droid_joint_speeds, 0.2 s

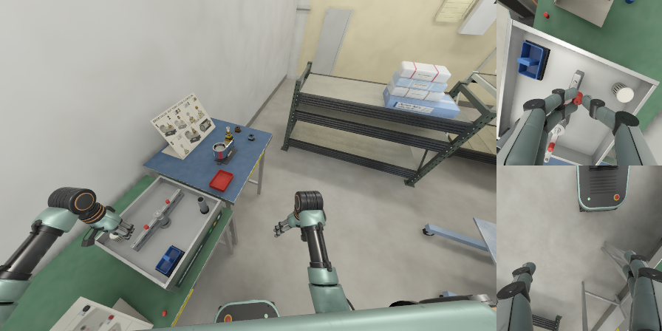R joints -3 -6 109 -6 -106 -92, 396 -213 954, 0 0 -100, 0 100 0, 126, tips 0 -75 146, 12 74 147, -12 74 147. L joints -4 52 104 55 -95 -88, 400 439 1025, -1 -5 -100, 16 99 -5, 4, tips 0 11 144, 12 -10 146, -12 -9 146. Torso joints 900. Base. Camera 132 -4 1661, 67 -5 -74, -7 -100 0

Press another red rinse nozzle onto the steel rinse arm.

[0.00, 0.00, 0.01, 0.00, 0.00, 0.00, 0.00, 0.000, 0.000, 0.000, 0.000, 0.000, 0.000, 0.000, 0.000, 0.000, 0.59, -0.63, -0.24, -0.58, -0.51, 0.45, 1.00, 0.000, 0.000, 0.000, 0.000, 0.000, 0.000, 0.000, 0.000, 0.000, 0.000, 0.000, 0.000, 0.00]
